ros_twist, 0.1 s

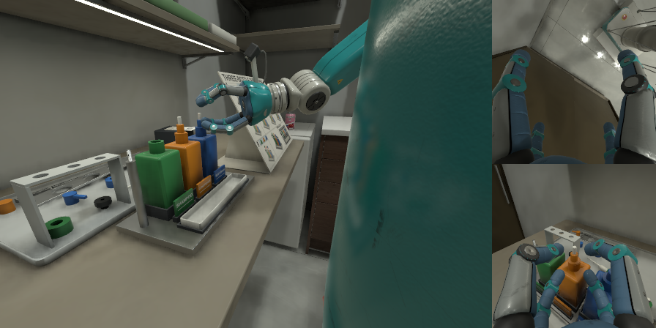R 387 -375 181, 71 69 -16, 43 -60 -68, 40, tips 0 -26 123, 27 0 123, 0 27 123, -27 0 123. L 358 397 277, 0 0 -100, 0 -100 0, 126, tips 0 73 123, 73 0 123, 0 -73 123, -73 0 123. Base. Head -60 20. Camera 124 -80 221, 47 -81 -35, -86 -51 0

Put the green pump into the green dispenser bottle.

right_twist: {linear: {x: 0.027, y: 0.009, z: 0.043}, angular: {x: 0.17, y: 0.42, z: -0.35}}
right_gripper: {position: 0.038}
right_thumb: {thumb_x: 0.000, thumb_y: 0.019, thumb_z: 0.000}
right_index: {index_x: -0.014, index_y: 0.000, index_z: -0.002}
right_middle: {middle_x: 0.000, middle_y: -0.021, middle_z: 0.001}
right_ring: {ring_x: 0.029, ring_y: 0.000, ring_z: -0.001}
left_twist: {linear: {x: 0.000, y: 0.000, z: 0.000}, angular: {x: 0.00, y: 0.00, z: 0.00}}
left_gripper: {position: 0.126}
left_thumb: {thumb_x: 0.000, thumb_y: 0.000, thumb_z: 0.000}
left_index: {index_x: 0.000, index_y: 0.000, index_z: 0.000}
left_middle: {middle_x: 0.000, middle_y: 0.000, middle_z: 0.000}
left_ring: {ring_x: 0.000, ring_y: 0.000, ring_z: 0.000}
cmd_vel: {linear: {x: 0.000, y: 0.000}, angular: {z: 0.00}}
head: {pan: 0.00, tilt: 0.00}
